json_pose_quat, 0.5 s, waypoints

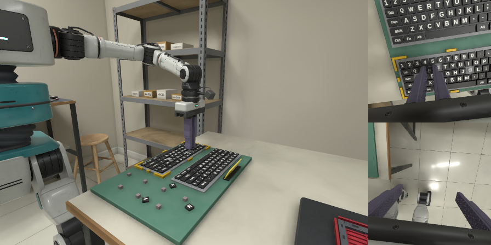R 415 -148 1018, 0 0 -100, 0 -100 0, 128. L 421 466 793, 0 0 -100, 7 -100 0, 15. Base. Camera 831 -72 1049, -61 75 -24, 77 63 0
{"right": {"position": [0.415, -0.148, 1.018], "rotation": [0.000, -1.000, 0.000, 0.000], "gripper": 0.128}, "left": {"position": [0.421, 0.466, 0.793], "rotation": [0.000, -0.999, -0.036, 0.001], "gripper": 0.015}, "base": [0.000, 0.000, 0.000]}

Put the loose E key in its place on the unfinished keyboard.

{"left": {"position": [0.420, 0.465, 0.785], "gripper": 0.025}}
